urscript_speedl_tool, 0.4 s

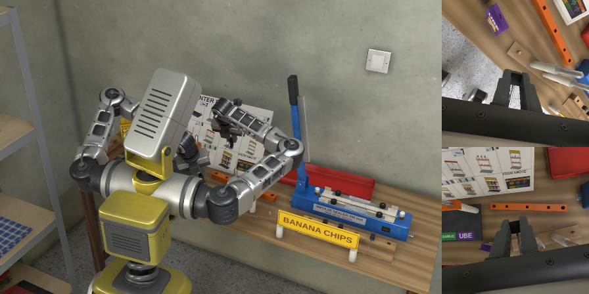R 41 1017 1633, 17 87 47, 94 0 -34, 15. L -74 1099 1514, 24 91 35, 95 -29 9, 15. Base. Camera 1294, 0 54 84, 100 0 0

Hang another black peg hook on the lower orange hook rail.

speedl(in_tool([-0.001, -0.001, 0.001, 0.00, 0.00, 0.00]), a=5) # right
rq_move(253) # right
speedl(in_tool([0.000, 0.000, 0.000, 0.00, 0.00, 0.00]), a=5) # left
rq_move(254) # left
set_base([0.152, 0.016, 0.556])
